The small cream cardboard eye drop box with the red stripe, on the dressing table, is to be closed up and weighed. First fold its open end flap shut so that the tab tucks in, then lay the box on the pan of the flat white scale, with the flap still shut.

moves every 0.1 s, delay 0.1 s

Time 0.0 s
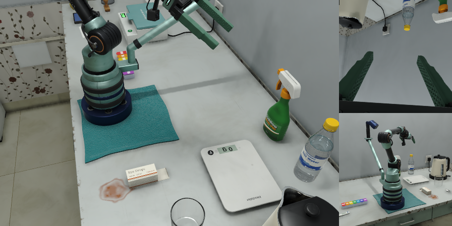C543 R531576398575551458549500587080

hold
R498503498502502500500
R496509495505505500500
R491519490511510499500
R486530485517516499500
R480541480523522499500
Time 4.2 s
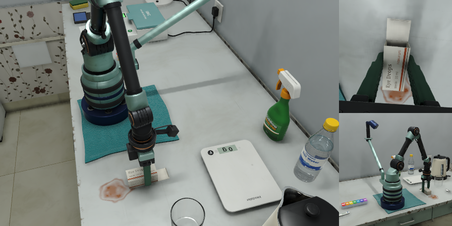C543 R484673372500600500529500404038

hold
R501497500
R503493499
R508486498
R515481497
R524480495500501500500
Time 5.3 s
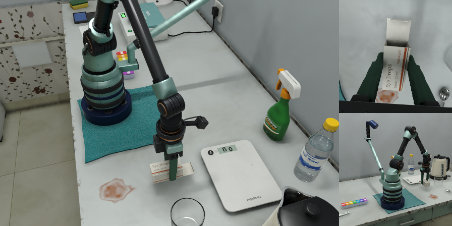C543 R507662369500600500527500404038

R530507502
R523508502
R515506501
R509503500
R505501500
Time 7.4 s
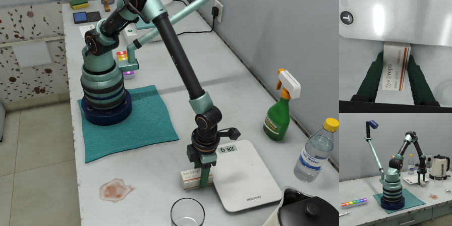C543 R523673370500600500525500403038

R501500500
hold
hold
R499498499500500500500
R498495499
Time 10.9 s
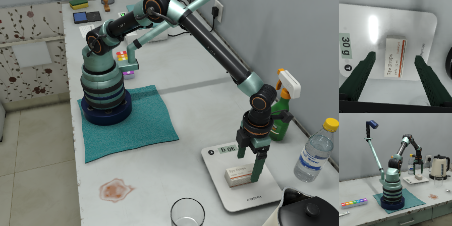C543 R554655369509599494525492403074

R498476502487500481500
R497476502486500480500
R497476502486500480505
R497476502487500481500
R498481502489500485500
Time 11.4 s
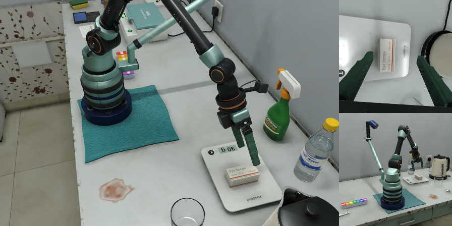C543 R553642370543585470516460410079

R499486501492500489500
R500492500496500494500
hold
hold
R500500500500500500500
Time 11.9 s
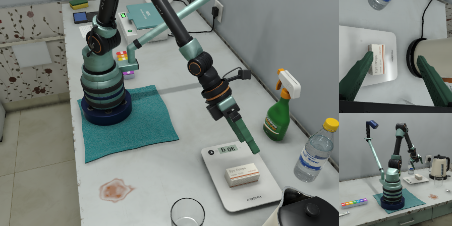C543 R552637371554575462509449414079

hold
hold
hold
hold
hold
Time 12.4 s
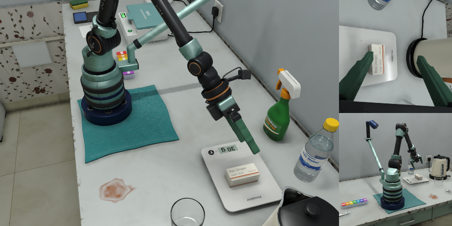C543 R552637371554575462509449414079

hold
hold
hold
hold
hold
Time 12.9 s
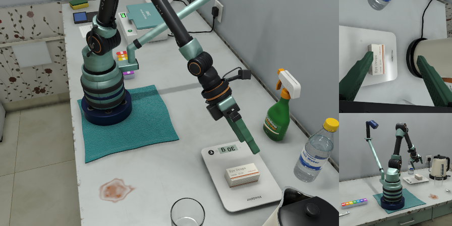C543 R552637371554575462509449414079

done
